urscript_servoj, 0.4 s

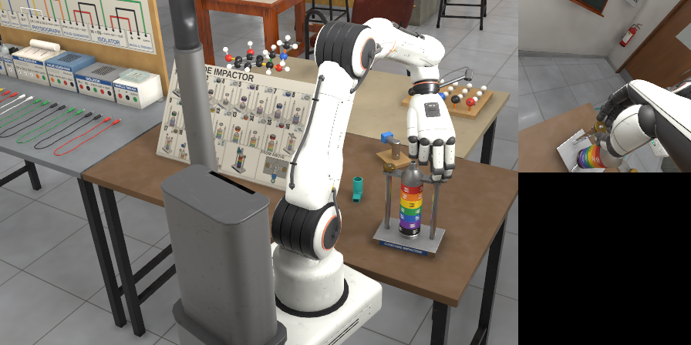R joints -9 21 96 -59 116 111, 522 -21 232, 1 -1 -100, -72 -69 0, 20, tips 20 46 176, 34 89 177, 9 87 177, -14 58 82, -30 58 74. Torso joints 513. Base. Camera -704 -715 1083, 57 63 -52, 71 -70 -7
servoj([-0.1600, 0.3605, 1.6696, -1.0358, 2.0321, 1.9327])
rq_move(217)
set_thumb([0.020, 0.046, 0.176])
set_index([0.034, 0.089, 0.177])
set_middle([0.009, 0.087, 0.177])
set_ring([-0.014, 0.058, 0.082])
set_little([-0.030, 0.058, 0.074])
set_torso([0.513])
set_base([0.000, 0.000, 0.0000])

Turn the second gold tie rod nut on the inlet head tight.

servoj([-0.1318, 0.4001, 1.6162, -1.0222, 2.1081, 1.9640])
rq_move(208)
set_thumb([0.020, 0.043, 0.176])
set_index([0.034, 0.091, 0.178])
set_middle([0.009, 0.089, 0.177])
set_ring([-0.014, 0.057, 0.084])
set_little([-0.030, 0.058, 0.076])
set_base([0.000, 0.000, -0.0001])
